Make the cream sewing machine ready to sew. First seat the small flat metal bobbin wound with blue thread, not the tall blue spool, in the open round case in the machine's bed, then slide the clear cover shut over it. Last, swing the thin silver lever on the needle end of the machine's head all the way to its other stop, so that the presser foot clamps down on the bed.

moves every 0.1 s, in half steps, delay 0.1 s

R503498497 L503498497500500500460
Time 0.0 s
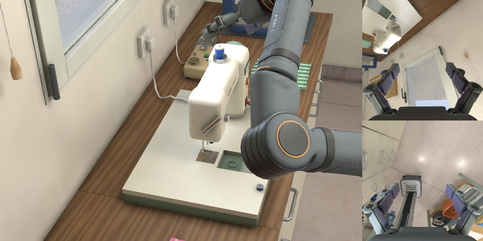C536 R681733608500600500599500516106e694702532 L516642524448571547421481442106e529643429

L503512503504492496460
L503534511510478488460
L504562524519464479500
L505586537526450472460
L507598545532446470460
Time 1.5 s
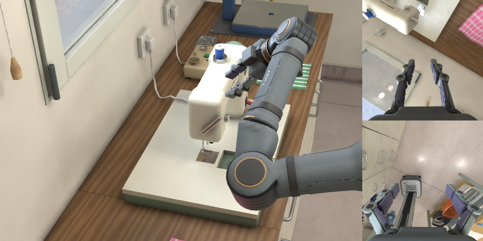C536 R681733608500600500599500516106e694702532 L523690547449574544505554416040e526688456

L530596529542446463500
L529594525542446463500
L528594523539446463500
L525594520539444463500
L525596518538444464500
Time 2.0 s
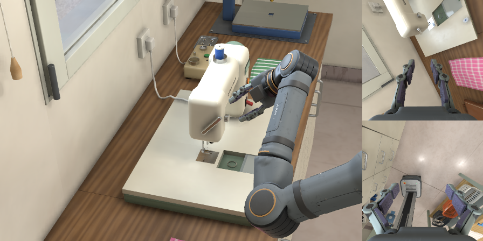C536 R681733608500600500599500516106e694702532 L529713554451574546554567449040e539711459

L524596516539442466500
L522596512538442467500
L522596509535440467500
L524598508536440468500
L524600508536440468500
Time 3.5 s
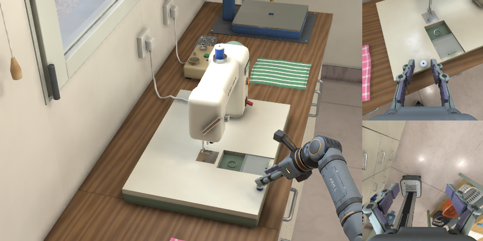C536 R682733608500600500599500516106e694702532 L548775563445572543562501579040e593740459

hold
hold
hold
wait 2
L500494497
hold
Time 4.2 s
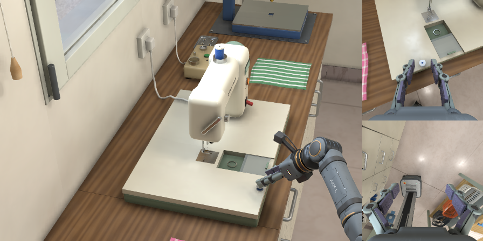C536 R682733608500600500599500516106e694702532 L548776564445572543562500579040e593740458

hold
hold
L496504501
L490512504
L486524508
L484530510
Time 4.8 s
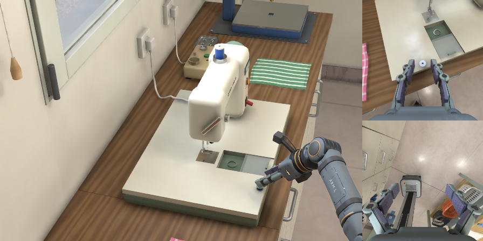C536 R682733608500600500599500516106e694702532 L547777564445572543562500579040e591740459

L490532507
L494524503501500499500
L499514499
hold
hold
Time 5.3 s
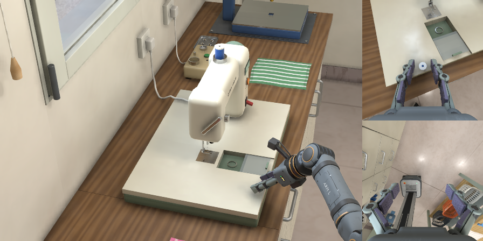C536 R682733608500600500599500516106e694702532 L545783566446572543562500579040e590740460

L501498499500500500474
hold
hold
hold
hold
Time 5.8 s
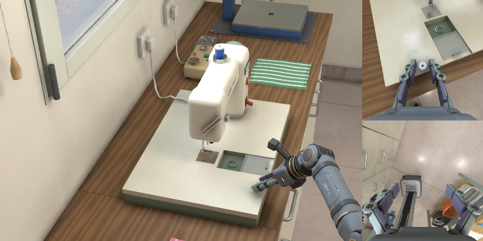C536 R682733608500600500599500516106e694702532 L545783566446572543562500579020e590740461

hold
hold
hold
L499482501
L496468504
L488462522
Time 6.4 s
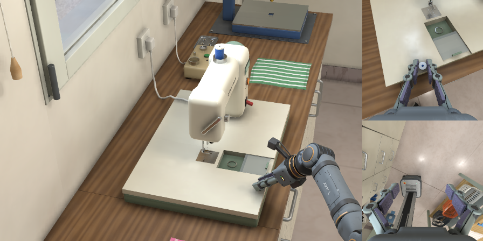C536 R682733608500600500599500516106e694702532 L545781566446572543562500579019e590740461

L476472542
L464482567
L456490584
L452494595
L450498598
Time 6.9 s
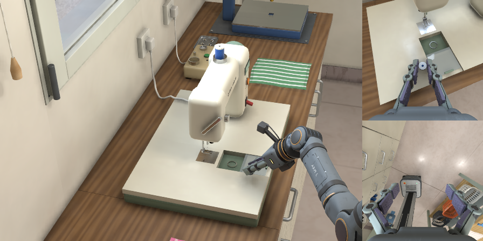C536 R681733608500600500599500516106e694702532 L537777582445572543562500579019e584734477

L452504595
L457510585
L473520556
L487528527
L498522504
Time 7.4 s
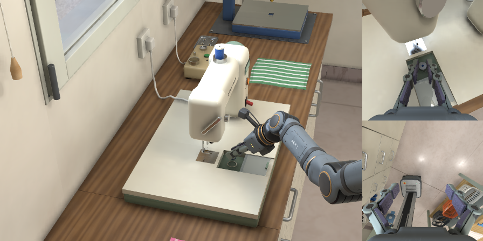C536 R681733608500600500599500516106e694703532 L528781599445572543561500579019e580721497

hold
hold
L503498497
hold
hold
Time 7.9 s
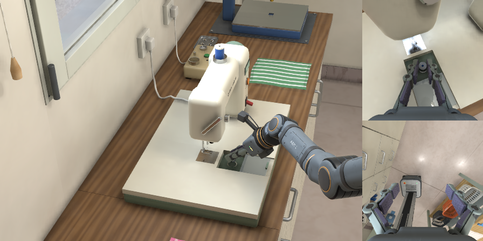C536 R682733608500600500599500516106e694702532 L528783599446572543562500579019e580720498

L502498496
L503500494
L503504494
L503508494
L502510496
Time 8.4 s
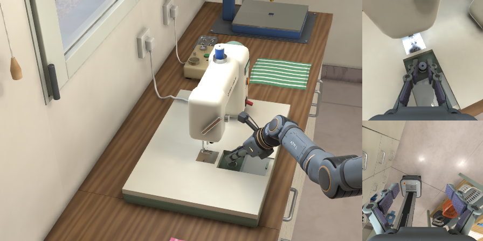C536 R682733608500600500599500516106e694702532 L528784599446572543562500579019e580720498

L502510496
L502508496
L502508496
L502508496
L502510496
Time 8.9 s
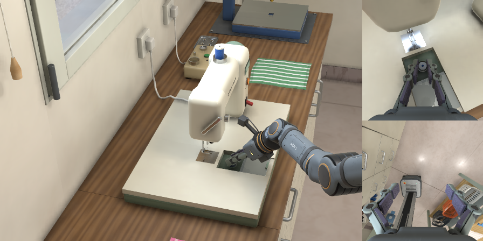C536 R681733608500600500599500516106e694702532 L528787599445572543562500579019e580719500

L502508496
L502496496
hold
hold
hold
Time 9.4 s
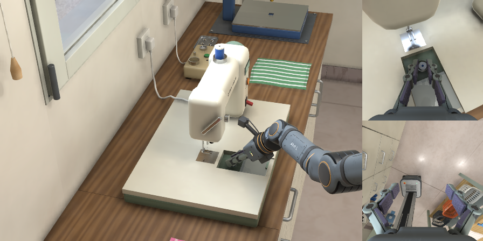C536 R681733608500600500599500516106e694702532 L528787599446572543562500579019e580719500

hold
hold
L503496494500500500511
hold
hold
hold
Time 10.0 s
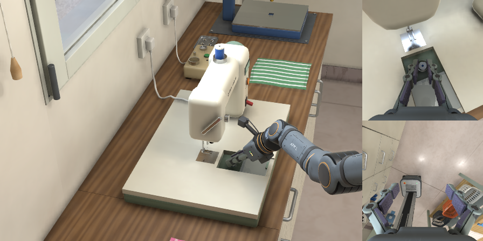C536 R681733608500600500599500516106e694702532 L528787599446572543562500579024e580719500

hold
hold
hold
L502486496
L503472494
L510458493
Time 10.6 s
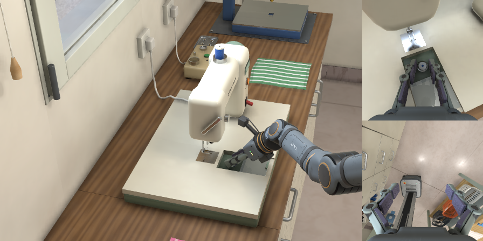C536 R681733608500600500599500516106e694702532 L528786599446572543562500579030e580720499

L520450489499498501470
L539456485500496503500
L557472482501494504500
L581488475503492503500
L601496470504492504500
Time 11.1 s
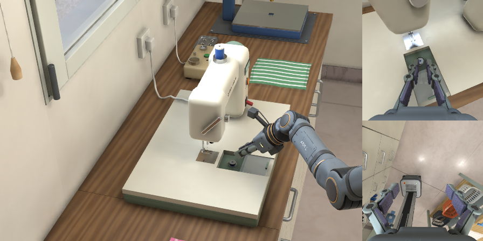C536 R681733608500600500599500516106e694702532 L538778596443571542560500580004e586727492

L610502467503492506500
L607506467503490506500
L584518475
L548534484
L507536496501498501500
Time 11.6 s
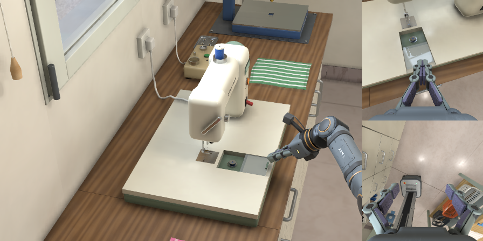C536 R682733608500600500599500516106e694702532 L559781590439568540555501584000e601731487

L473524506
L454508513
L449500513
L447498514
L447498514
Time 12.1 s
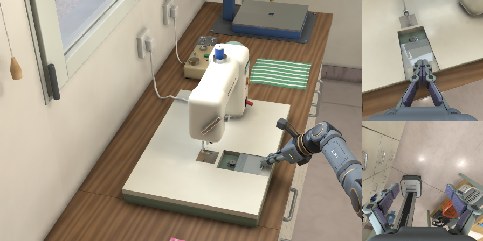C536 R682733608500600500599500516106e694702532 L550785593438568540554500584000e595729491

L450498512
L457496510
L469496508
L479496504
L487498501
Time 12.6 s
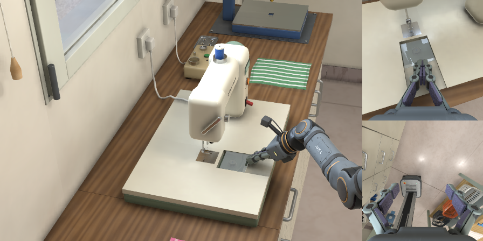C536 R682733608500600500599500516106e694702532 L541785596439568540554500584000e590725495

L489496500
L487496501
L484498501
L484500501
hold
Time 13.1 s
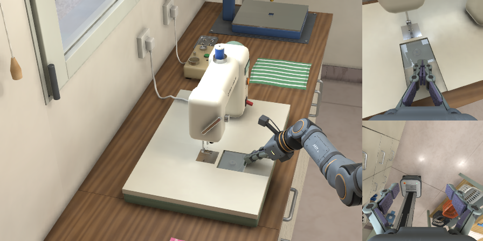C536 R682733608500600500599500516106e694702532 L540785596439568540554500584000e589724496

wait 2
L487498501
L484498501
L482498501
L482500501
L484500501
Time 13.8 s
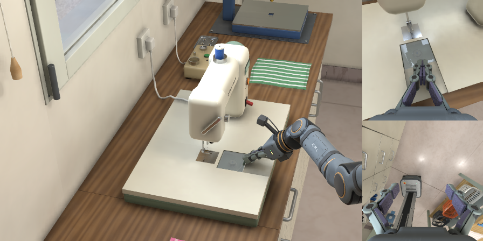C536 R682733608500600500599500516106e694702532 L540784597439569540554500584000e588724496

L484500501
hold
hold
hold
L494486497
L502470493
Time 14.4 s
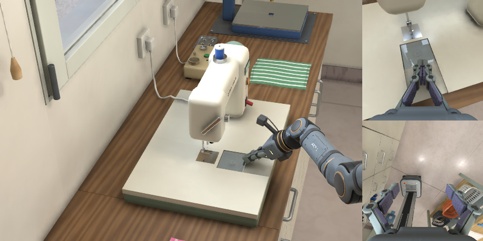C536 R682733608500600500599500516106e694702532 L540784597439569539554500584000e588724496

L503452489503500500500
L503434480506500497500
L492410474510500496500
R504496493 L480394470513500496500
L468384470514500495500
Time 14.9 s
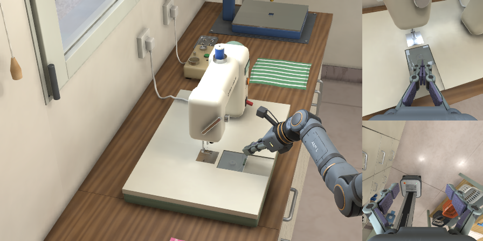C536 R682733608500600500599500516106e694703532 L538771594440568542554496584000e587730488

L463382469514498495500
L461380471516498493500
R499498499 L461380471516498493500
L451382475514500492500
L441394482513500493500
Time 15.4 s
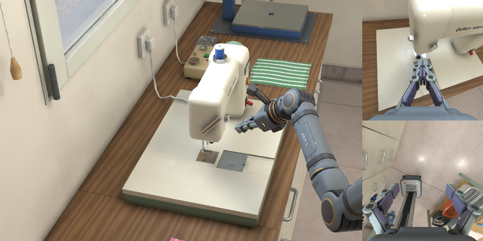C536 R681733608500600500599500516106e694702532 L530744587443565550554483583000e575730481

L429428495
L425468508504498499500
L443508510
L470528506
L501534499501502501500
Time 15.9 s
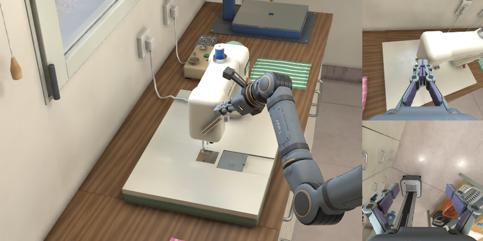C536 R681733608500600500599500516106e694702532 L516735587445565553553478582000e563724482

L519530493498504504500
L529528489494510508500
L530530491487514512500
L528536495483520517500
L526538498481520518500
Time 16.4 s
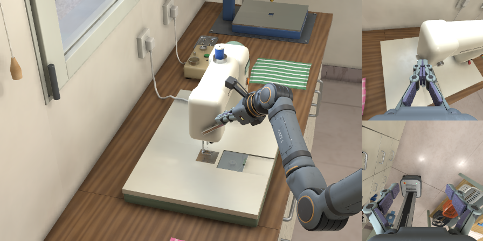C536 R681733608500600500599500516106e694702532 L519742586445564553559485579000e567728479

L520538498483520517500
L516532496486516514500
L510524496491512508500
L506518497
L503514497
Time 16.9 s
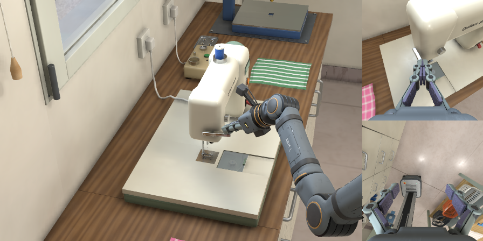C536 R681733608500600500599500516106e694702532 L523750586445564553570500572000e571730477

L502512496
L502508496
hold
hold
L506490494
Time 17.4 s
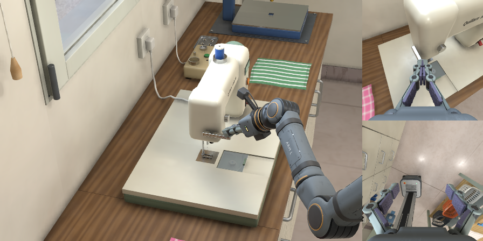C536 R682733608500600500599500516106e694702532 L523752586445564554570500571000e571730477

L510476490
L519462479
L532456467
L549456450499500499500
L562458438496500498540
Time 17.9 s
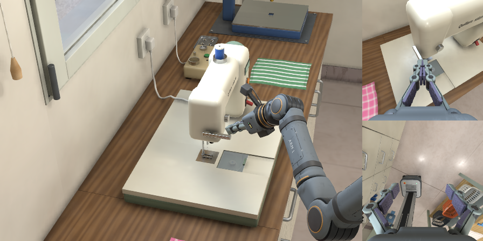C536 R681733608500600500599500516106e694702532 L527746582445564554570500571000e572732473

L568460432494500497540
L567464434496498496540
L554472446496498496540
L538480461496498496540
L519488479497500497540
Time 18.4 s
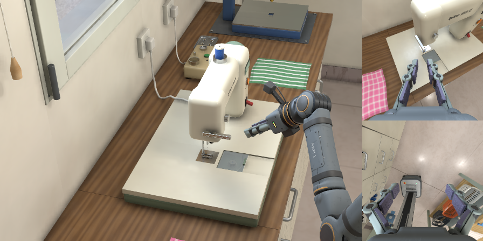C536 R681733608500600500599500516106e694702532 L541738569447567552570500571036e578736466

L507494490499500499537
hold
hold
hold
hold
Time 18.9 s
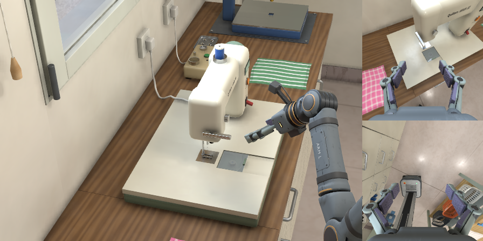C536 R681733608500600500599500516106e694702532 L543737567448568551570500571080e578736466

hold
L503498497
L503500497
hold
hold
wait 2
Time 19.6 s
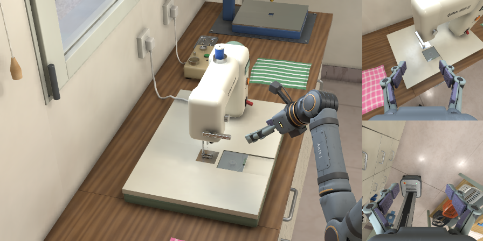C536 R681733608500600500599500516106e694702532 L543737567448568551570500571080e579737466

hold
hold
hold
hold
hold
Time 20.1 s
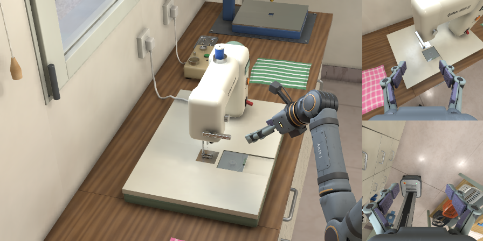C536 R681733608500600500599500516106e694702532 L543737567448568551570500571080e579737466

done
